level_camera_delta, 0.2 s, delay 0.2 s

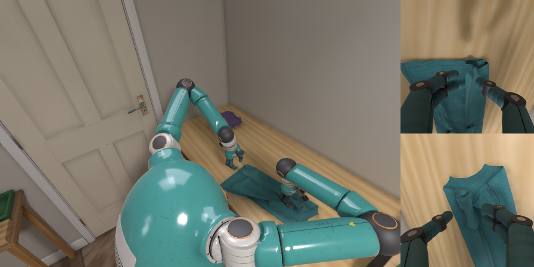R 312 795 557, 31 94 13, -87 34 -37, 50, tips 0 -34 145, 12 33 146, -12 33 146. L 99 799 797, 22 96 19, 75 -29 60, 29, tips 0 23 146, 12 -22 147, -12 -22 147. Base. Camera 1654, -7 59 80, 99 12 0

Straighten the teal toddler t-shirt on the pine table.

R520506507495492513501i500501500m500500500 L484503487491497510501t500500500i500500500m500499500 B500500500
